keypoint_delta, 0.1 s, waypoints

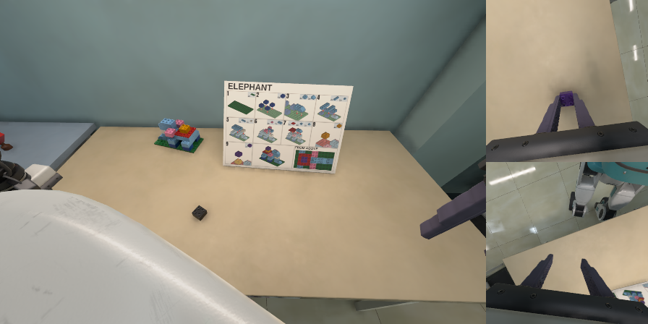R 333 279 97, 0 100 0, -87 0 50, 70. L -503 483 230, 0 100 0, -17 0 -98, 30. Base. Head 30 47. Camera 511, 0 73 69, 100 0 0

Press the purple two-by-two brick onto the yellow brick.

R499500500501499500501500500 L522476529505501531494501471 B500500500 E498500
